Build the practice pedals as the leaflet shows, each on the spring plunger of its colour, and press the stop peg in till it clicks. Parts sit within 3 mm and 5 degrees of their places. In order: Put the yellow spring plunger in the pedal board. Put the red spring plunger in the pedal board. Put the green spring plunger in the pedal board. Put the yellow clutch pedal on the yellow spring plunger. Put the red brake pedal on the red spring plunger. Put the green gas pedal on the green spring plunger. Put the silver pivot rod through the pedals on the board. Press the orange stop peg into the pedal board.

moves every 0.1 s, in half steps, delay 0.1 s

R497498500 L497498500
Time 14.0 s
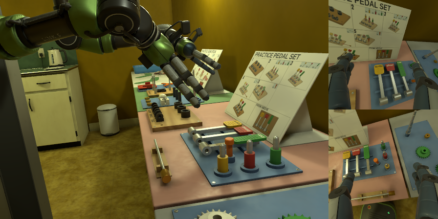C514 R513526393560580510505509401126t500425646i512574647m488574647e395486385 L541524471578559480489482402126t500575645i512426647m488426647e413486495

B501495504
B504483514
B508467527
B511454537
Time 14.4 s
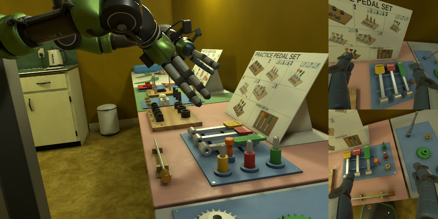C514 R515526393559580512509508401126t500425646i512574647m488574647e398486379 L540524472579559483493481402126t500575645i512426647m488426647e411486490

R500502486 B512448541
B512450540
B510459533
B506475522
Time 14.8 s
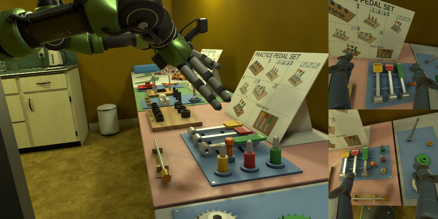C514 R522526384557580519519510402126t500425646i512574647m488574647e406486361 L537523465580560492504482402126t500575645i512426647m488426647e407486473

hold
hold
hold
L497498500
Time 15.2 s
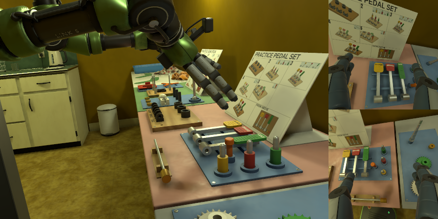C514 R522526388557580519521508403126t500425646i512574647m488574647e407486360 L537524469580559493506481402126t500575645i512426647m488426647e407486471

hold
hold
hold
hold
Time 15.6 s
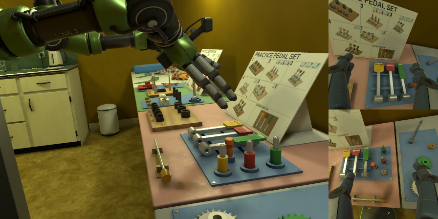C514 R522526386557580520521509403126t500425646i512574647m488574647e408486360 L537524467580560493505482402126t500575645i512426647m488426647e407486471

hold
hold
hold
hold
